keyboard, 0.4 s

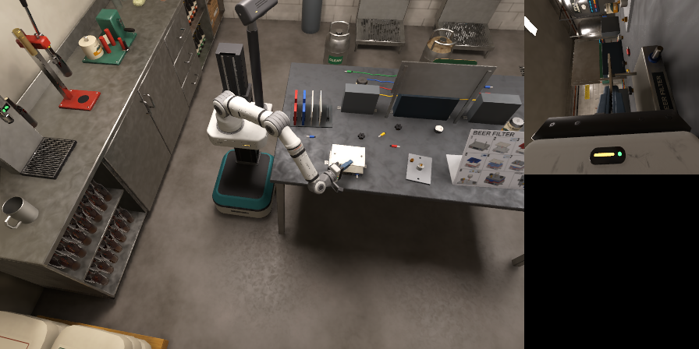R 364 1402 926, 81 0 59, 0 100 1, 3. Base. Camera 1493, -5 85 53, 100 6 0

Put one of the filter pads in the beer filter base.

> a1 f7 w1 z15
